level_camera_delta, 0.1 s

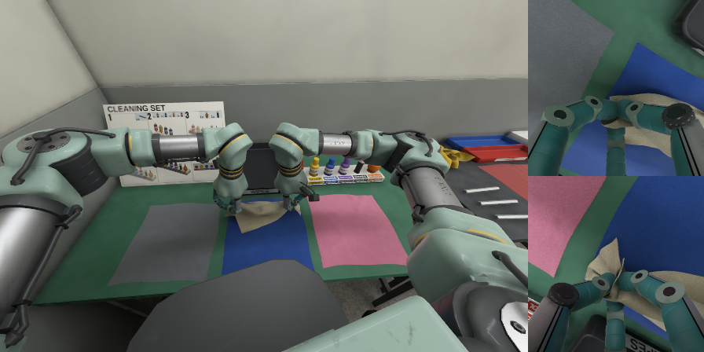R 91 459 359, 14 99 3, -99 14 -7, 0, tips 0 -7 147, 8 5 146, -7 3 147. L -107 455 339, -14 99 -1, 42 7 91, 0, tips 0 8 143, 5 -3 142, -8 -5 142. Base. Head -17 43. Camera 507, 0 69 73, 100 0 0

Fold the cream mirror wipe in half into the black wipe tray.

R500512503503500500536t500529480i468481473m532482471 L500509500500501499513t500482488i479512482m522513482 B500500500 E500500
